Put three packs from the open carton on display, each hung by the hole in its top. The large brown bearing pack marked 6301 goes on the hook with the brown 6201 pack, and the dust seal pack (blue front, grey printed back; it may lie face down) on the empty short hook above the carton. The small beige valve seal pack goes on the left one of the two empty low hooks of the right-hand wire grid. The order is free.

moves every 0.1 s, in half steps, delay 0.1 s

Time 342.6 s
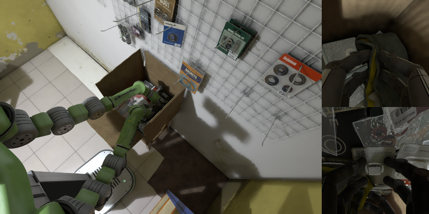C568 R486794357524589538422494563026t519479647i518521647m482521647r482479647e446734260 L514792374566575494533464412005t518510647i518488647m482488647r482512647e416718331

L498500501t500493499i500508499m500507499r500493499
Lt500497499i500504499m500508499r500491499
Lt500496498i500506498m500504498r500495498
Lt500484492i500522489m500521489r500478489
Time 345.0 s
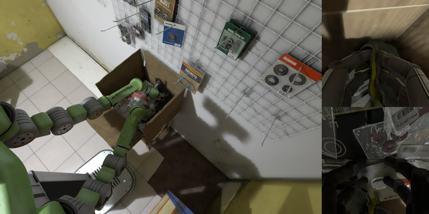C568 R486796357524589538422494563027t518478647i518521647m482521647r482479647e446734260 L515784383576565501528469409001t518507647i518490648m482491647r482509648e413720332

hold
R502488499
R503480503
R507480511501496496500
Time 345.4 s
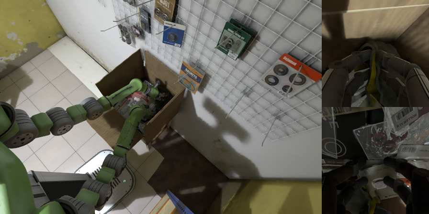C568 R486795357524589538422495563026t518478647i518521647m482521647r482479647e446734260 L515784383576565502528470409001t518507647i518490648m482491647r482509648e413721332

R510486516502490493500
R511490520502486491500 L497502497
R511494520502486491500 L497504497499500502500
R510502514502490493500 L497506495
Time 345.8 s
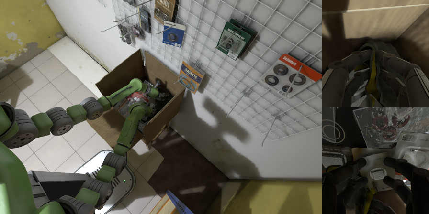C568 R488792361526588540418497558026t518478647i518521647m482521647r482479647e447732262 L515785383576565502528470409001t518507647i518490648m482491647r482509648e413721332

R506508509503494495500 L497504495
R503512503 L497506495
R502510501 L497502497498500501500
L497500497
